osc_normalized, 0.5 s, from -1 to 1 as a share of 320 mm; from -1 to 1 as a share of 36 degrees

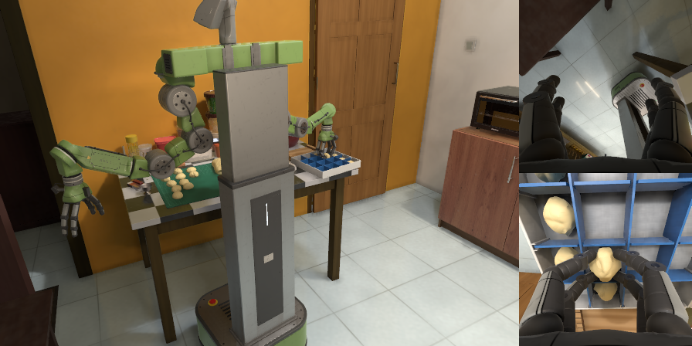R 233 -697 47, 0 0 -100, 4 100 0, 23, tips 19 -20 146, 18 19 147, -18 18 146, -18 -19 147. L 103 587 139, 0 0 -100, 69 -72 0, 126, tips 18 74 147, 18 -74 147, -18 -74 147, -18 74 147. Base. Camera -1162 665 754, 77 -50 -39, -56 -83 -4

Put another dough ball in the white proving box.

[0.000, 0.001, 0.026, 0.000, 0.000, 0.000, 0.38, 0.000, -0.047, 0.005, 0.000, 0.046, 0.005, 0.000, 0.047, 0.004, 0.000, -0.045, 0.005, 0.000, 0.000, 0.000, 0.000, 0.000, 0.000, -1.00, 0.000, 0.000, 0.000, 0.000, 0.000, 0.000, 0.000, 0.000, 0.000, 0.000, 0.000, 0.000, 0.000, 0.000, 0.000]
